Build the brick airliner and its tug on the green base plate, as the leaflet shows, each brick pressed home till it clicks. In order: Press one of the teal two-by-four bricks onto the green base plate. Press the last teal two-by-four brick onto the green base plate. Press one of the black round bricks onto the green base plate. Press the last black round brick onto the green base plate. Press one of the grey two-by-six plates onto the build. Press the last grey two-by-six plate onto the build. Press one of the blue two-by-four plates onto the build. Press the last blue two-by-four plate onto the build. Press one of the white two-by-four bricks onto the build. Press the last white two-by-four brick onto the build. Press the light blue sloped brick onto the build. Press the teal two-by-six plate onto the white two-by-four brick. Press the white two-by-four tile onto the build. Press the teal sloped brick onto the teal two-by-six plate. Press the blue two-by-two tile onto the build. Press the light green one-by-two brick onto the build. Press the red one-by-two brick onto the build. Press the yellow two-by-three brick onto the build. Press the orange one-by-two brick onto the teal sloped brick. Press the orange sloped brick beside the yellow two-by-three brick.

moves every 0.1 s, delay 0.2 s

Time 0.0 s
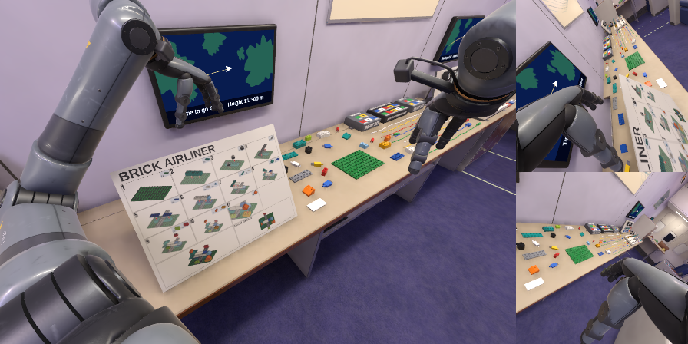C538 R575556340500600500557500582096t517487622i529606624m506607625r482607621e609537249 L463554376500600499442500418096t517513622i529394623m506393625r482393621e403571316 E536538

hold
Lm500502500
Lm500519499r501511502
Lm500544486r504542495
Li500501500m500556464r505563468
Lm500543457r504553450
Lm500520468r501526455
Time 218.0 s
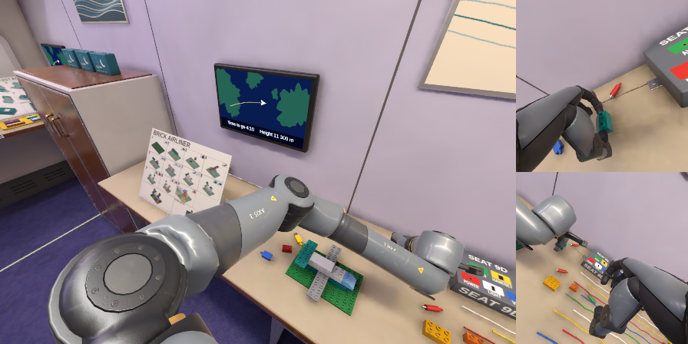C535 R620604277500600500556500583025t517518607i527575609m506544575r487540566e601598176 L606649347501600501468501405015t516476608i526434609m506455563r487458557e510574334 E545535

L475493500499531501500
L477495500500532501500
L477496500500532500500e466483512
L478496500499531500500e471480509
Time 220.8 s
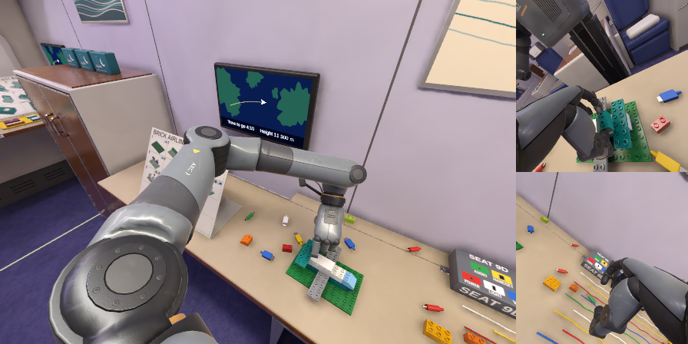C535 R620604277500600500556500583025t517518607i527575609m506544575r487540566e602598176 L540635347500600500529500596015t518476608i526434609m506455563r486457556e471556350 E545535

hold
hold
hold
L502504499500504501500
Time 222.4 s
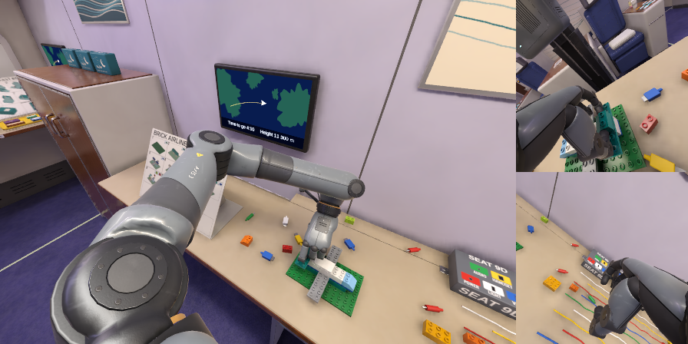C535 R620604277500600500556500583025t517518607i527575609m506544575r487540566e602598176 L536641347498600500543501590015t518476608i526434609m506455563r486457556e473559350 E545535

L499506500
L499509500
L499510500
L499512500t501482493i498518491
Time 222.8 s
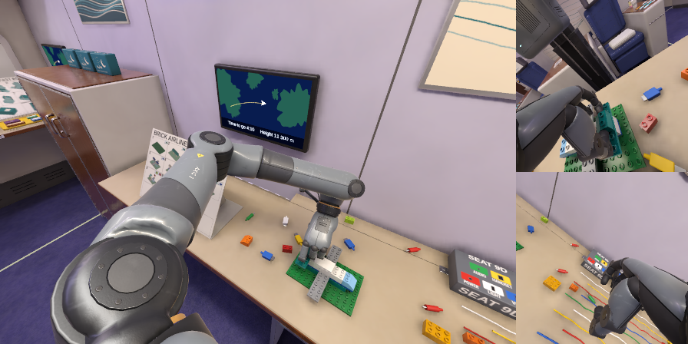C535 R620604277500600500556500583025t517518607i527575609m506544575r487540566e602598176 L536641347498600500543501590015t518476608i526434609m506455563r486457556e473559351 E545535

L499514500
L499514500
hold
hold
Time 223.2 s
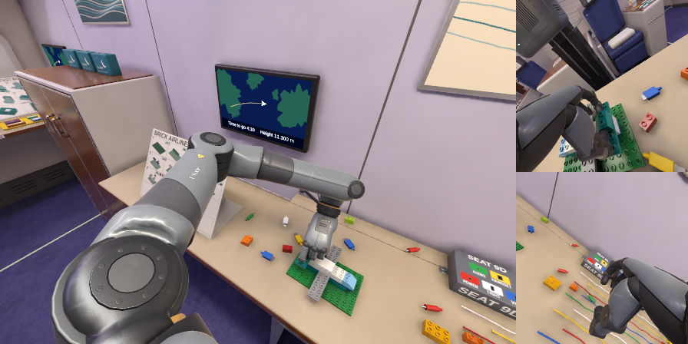C535 R621604277500600501556499583025t517518607i527575609m506544575r487540566e602598177 L537642348498600501543500590015t518476607i526433608m506455563r486457556e474560351 E545535

L499509500
L499504500
L499501500
L499499500
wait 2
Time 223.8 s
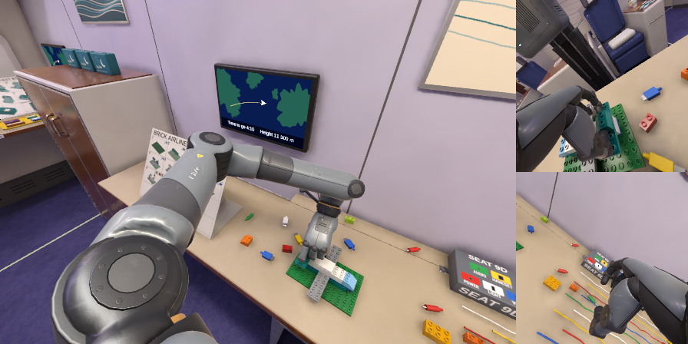C535 R620604277500600500556500583025t517518607i527575609m506544575r487540566e601598176 L536641347498600500543500590015t518475607i526433609m506455563r486457556e473559350 E545535

hold
hold
hold
L500499500498501499500
L500499500496501499500
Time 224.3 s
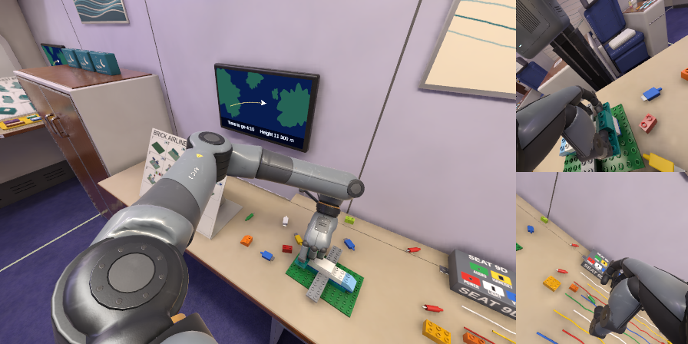C535 R620604277500600500556500583025t517518607i527575609m506544575r487540566e602598176 L536641347498600500543501590015t517475608i526433609m506455563r486457556e472559350 E545535

L500499499497501500500
L500500498
L501500499
L501500501
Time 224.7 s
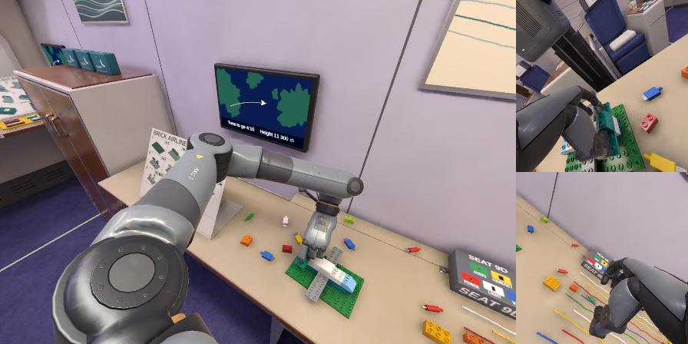C535 R620604277500600500556500583025t517518607i527575609m506544575r487540566e602598176 L536641347499600497544504590014t516475607i526433609m506455563r486457556e473560350 E545535

L500500502
L499500502
L497500500
L497501498
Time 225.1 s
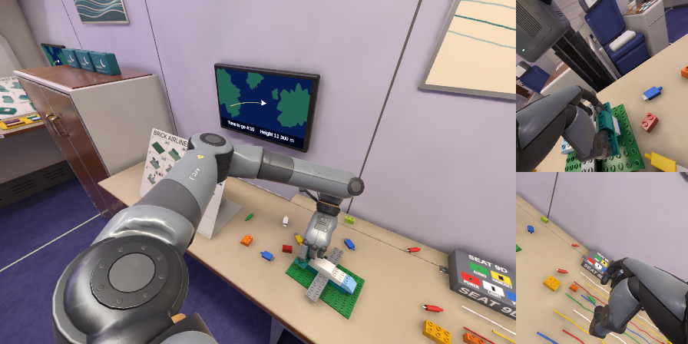C535 R620604277500600500556500583025t517518607i527575609m506544575r487540566e602598176 L537641347499600497544504590014t516475607i526433609m506455563r486457556e473560350 E545535

L499501497t504483493
L502500497
L503500499
L503500503
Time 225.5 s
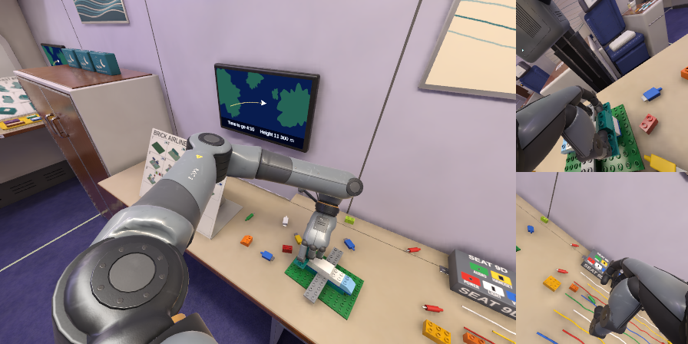C535 R620604277500600500556500583025t517518607i527575609m506544575r487540566e602598176 L536641347499600497544503590014t516475607i526433610m506455563r486457556e472560350 E545535

L500501504
L498501503
L497502500
L499504498
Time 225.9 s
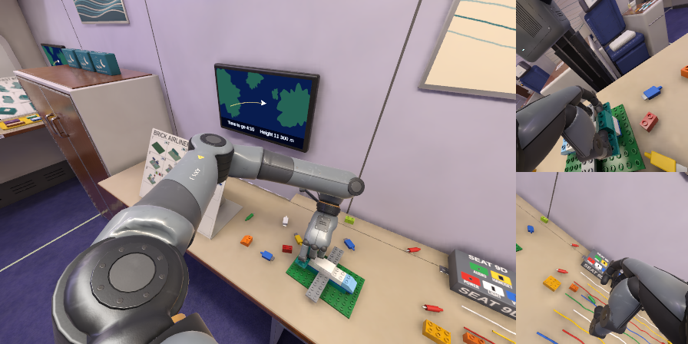C535 R620604277500600500556500583025t517518607i527575609m506544575r487540566e601598176 L537641347499600497544504590014t517475607i526433610m506455563r486457556e473560350 E545535

L500507498e503501500
L500510498e502501499
Re500499500 L499512498
L499514498
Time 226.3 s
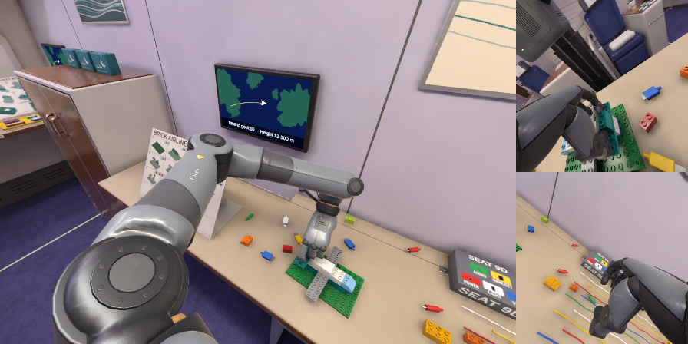C535 R621604277500600500556500583025t517518607i527575609m506544575r487540566e602598176 L537641348499600497544503590014t517475607i526433609m506455563r486457556e473560350 E545535

hold
L500514498
hold
hold
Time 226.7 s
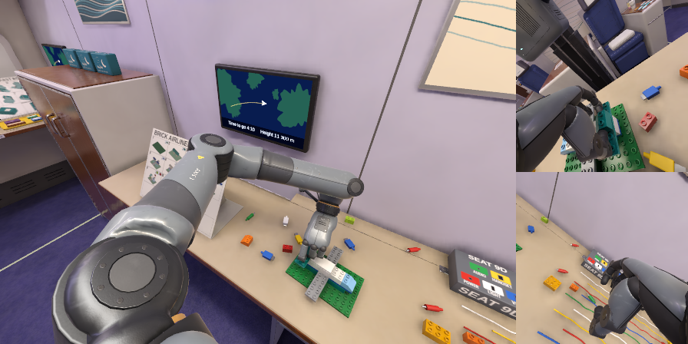C535 R621604277500600500556499583025t517518607i527575609m506544575r487540566e602598177 L537641348499600498544502590015t517475607i526433609m506455563r486457556e473560351 E545535

L499508498e502499500
L499504498
R501500501 L500501498
L499499498
L499499499
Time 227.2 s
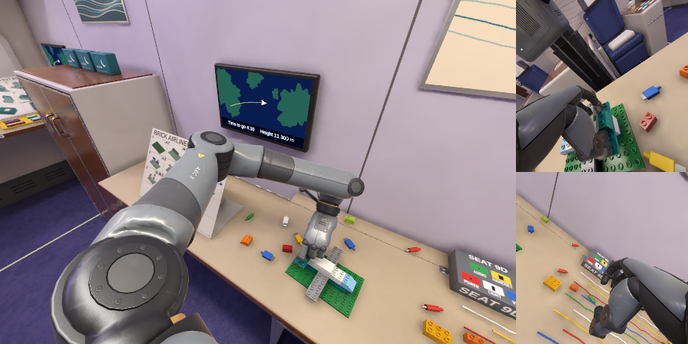C535 R620604277500600500556500583025t517518607i527575609m506544575r487540566e602598176 L536641348499600498544503590015t517475607i526433609m506455563r486457556e473559350 E545535

R500500500
hold
hold
Lt502487495i499514493
Lt501495499i500505498
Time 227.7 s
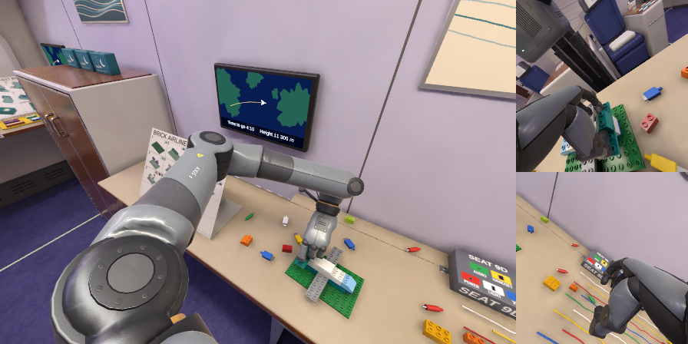C535 R620604277500600500556500583025t517518607i527575609m506544575r487540566e602598176 L536641347499600497544504590014t517475607i526433609m506455563r486457556e473559350 E545535

Lt500501500i500499500
Lt500502500
Lt500503500i500498500
Lt500503500i500498500
Lt500504500i500496500
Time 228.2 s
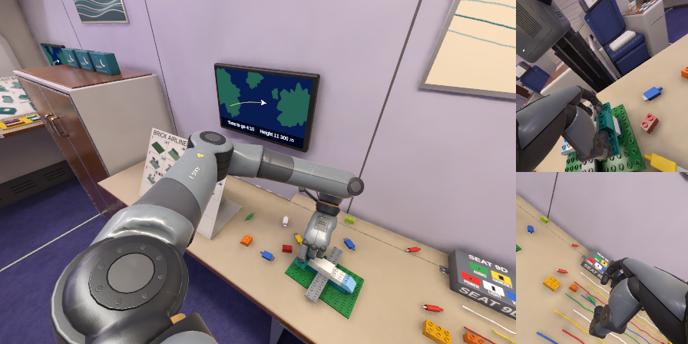C535 R620604277500600500556500583025t517518607i527575609m506544575r487540566e602598176 L536641347499600496544504590017t517477608i526431610m506455563r486457556e473559350 E545535

hold
hold
hold
hold
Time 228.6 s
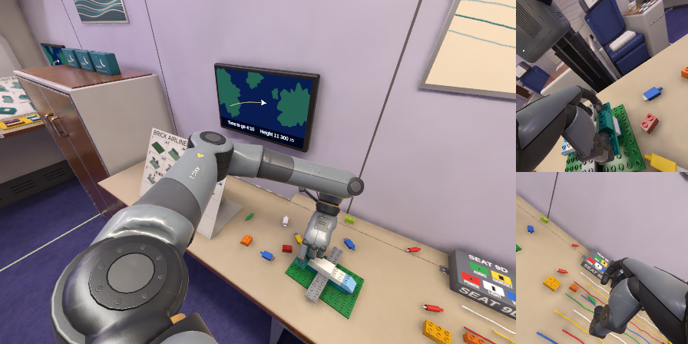C535 R620604277500600500556500583025t517518607i527575609m506544575r487540566e602598176 L536641347499600496544504590023t517481607i526428610m506455563r486457556e473559350 E545535

hold
L500498500
L500493500
L500487500t500499500m500501503r500501503
L499485500i500500499m500501507r500502506
L499486500t501497500i500504499m500501511r500502510
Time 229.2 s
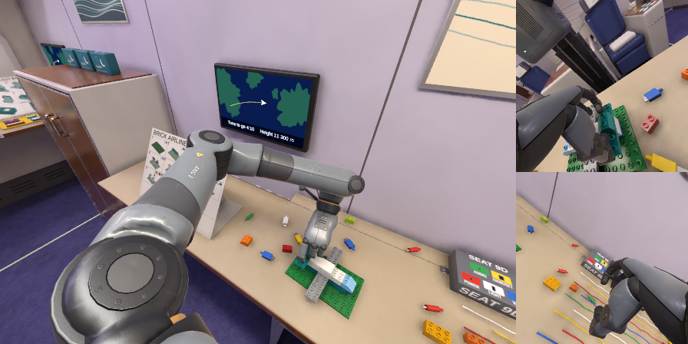C535 R620604277500600500556500583025t517518607i527575609m506544575r487540566e602598176 L536639347499600496544504590023t517481607i526427610m506455563r486457556e473558350 E545535

L499492500502500500500t501492500i500506499
L498497501504500499500t500490500
Li500505500r500500502
Lt500499500i500505500
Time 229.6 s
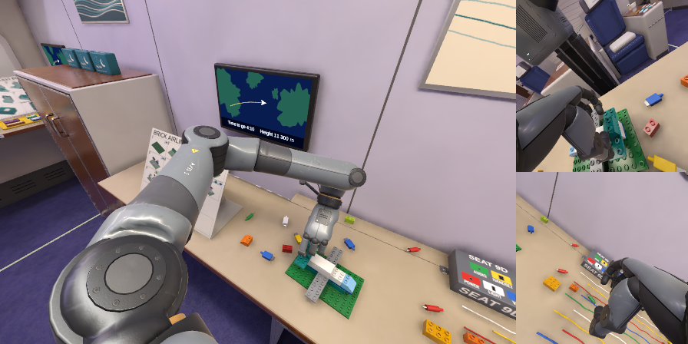C535 R620604277500600500556500583025t517518607i527575609m506544575r487540566e602598176 L536634347499600499544502590016t517476608i526432609m506456574r487459566e471556350 E545535

hold
Lt500501500i499505500
Lt500498500
Lt500497500
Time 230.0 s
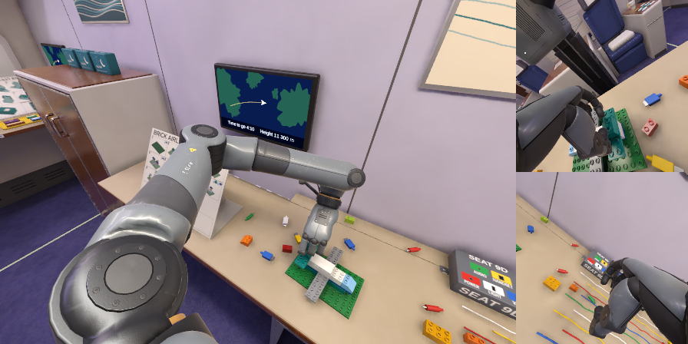C535 R620604277500600500556500583025t517518607i527575609m506544575r487540566e602598176 L536634347500600500544500590009t517473608i525437609m506456575r487459567e470555350 E545535

Lt500496500
Lt500500499i500501499
Lt501497498i500504498m500500498r500500498
L500501500t500501500i500500501m500500501r500501500
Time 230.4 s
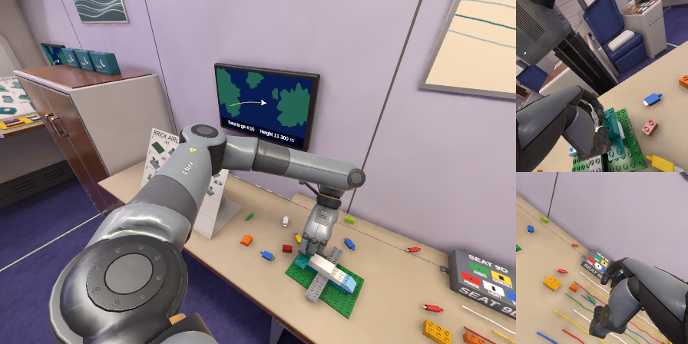C535 R620604277500600500556500583025t517518607i527575609m506544575r487540566e602598176 L536634347500600500544500590005t517469608i525440609m506456575r487459567e470555350 E545535

L500503500t500498500i500502500m500500499r500500499
L500504500t499500501i500498501m500500501r500500501
L500504500t500499500
L500505500
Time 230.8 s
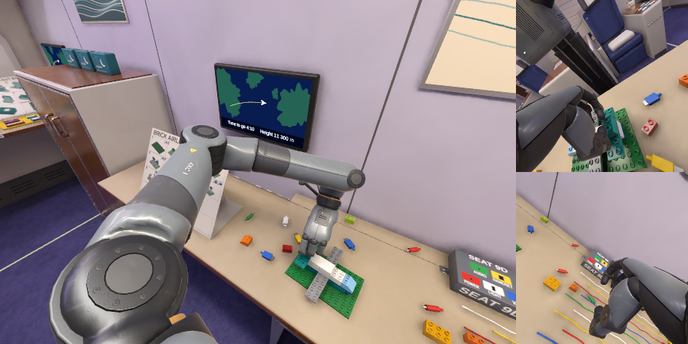C535 R620604277500600500556500583025t517518607i527575609m506544575r487540566e602598176 L536635347500600500544500590003t517469607i525442608m506456574r487460566e470556350 E545535

L500506500t500499500
L499506500
L499508500i500499501
L499508499t500500502
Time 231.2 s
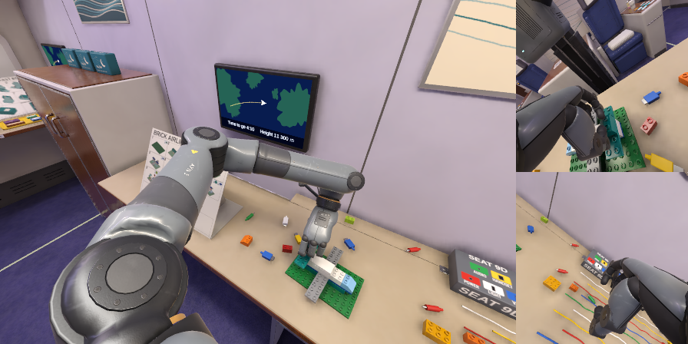C535 R620604277500600500556500583025t517518607i527575609m506544575r487540566e602598176 L536636348500600500544500590002t518467606i525441608m506456575r487460567e471557351 E545535

L499509499
L499510500t500500501i500500501
Lt500498500i500502500m500500497r500500497
hold
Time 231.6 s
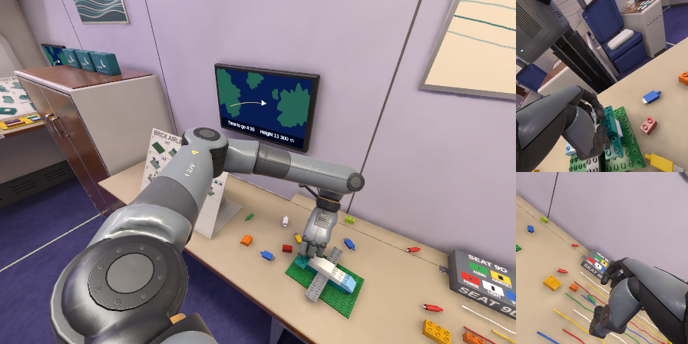C535 R621604277500600500556499583025t517518607i527575609m506544575r487540566e602598176 L536637348500600500544500590002t518467606i525441607m506456575r487460567e471557351 E545535

Lm500500497r500500497
Lm500500497r500500497
R504502499 L499507501r500500498
R511505493 L499503501t500502502i500498502m500500501r500500501
R519510481 L499501501t500505502i501495502m500500504r500500504
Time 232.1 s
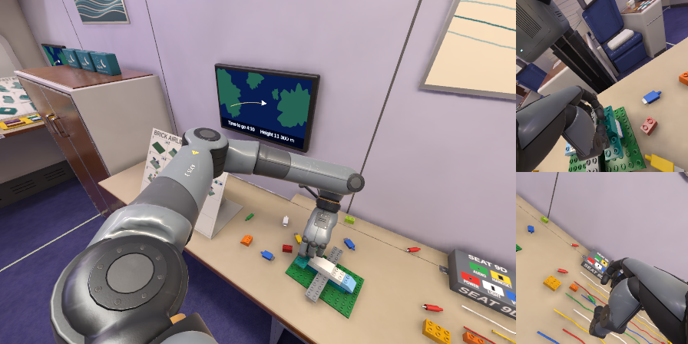C535 R621604277500600500556499583025t517518607i527575609m506544575r487540566e602598177 L536637348500600500544500590000t518465605i525442606m506456571r487460563e471557351 E545535

R525515466500499500500 L499500501t500506502i501494502m500500505
R526517455500498500500 L499500500t499506502i500494502r500500503
R524517450 L499499499t499505502i500495502
R523518450499499500500 L500495500t499504502
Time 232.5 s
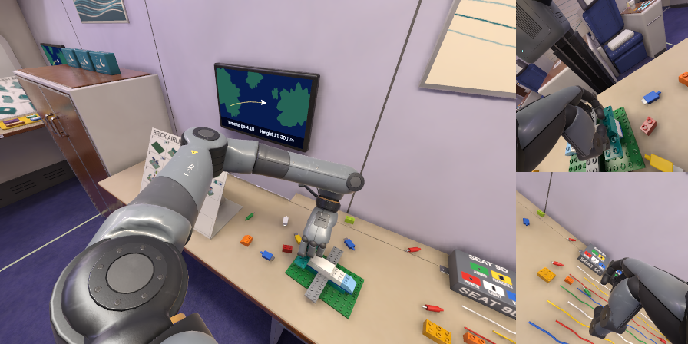C535 R628608268500600501556499583025t517518607i527575609m506544575r487540566e597598167 L535636347500600500544500590003t518468606i525439607m506456573r487460566e470557350 E545535

R524519451499498500500 L500488500i500500501
R526519452 L504480498500494500500t500506500i500495500e497488500
R527519452500499500500 L511474494500485500500t500510500i501490500e496487500
R527518453500499500500 L515475492500477500500e495487500
